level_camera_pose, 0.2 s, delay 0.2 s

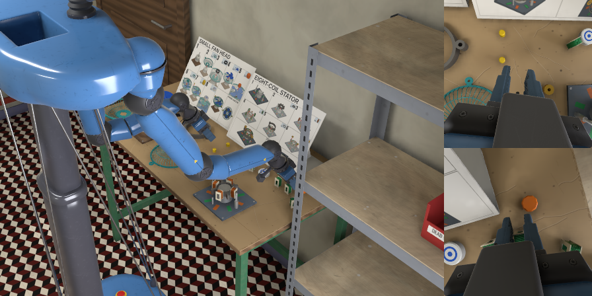R 268 1367 1715, 43 87 26, 51 0 -86, 21. L -50 1287 1925, 49 83 25, 45 0 -90, 26. Base. Camera 1403, 0 57 82, 100 0 0
R567842679543587526551500414021 L488822731549583525545500410026 B500500500

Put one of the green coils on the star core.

R566835679543587525550500413000
